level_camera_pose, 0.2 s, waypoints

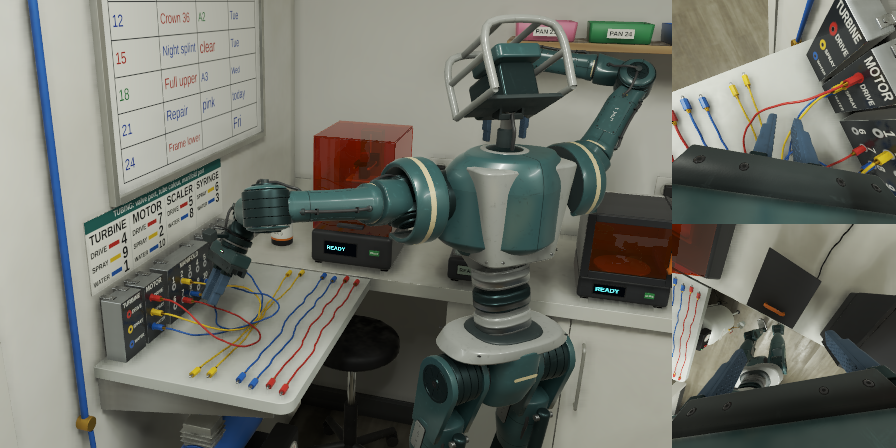R 461 346 1759, 0 100 0, 91 0 42, 110. L -273 648 1358, -41 86 -29, -58 0 81, 22. Base. Camera 773, 1 33 95, 100 -2 0
R615586690500600500591500542110 L432662590459586471442500581022 B500500500

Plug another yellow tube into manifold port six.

L438671573476586456412500548022
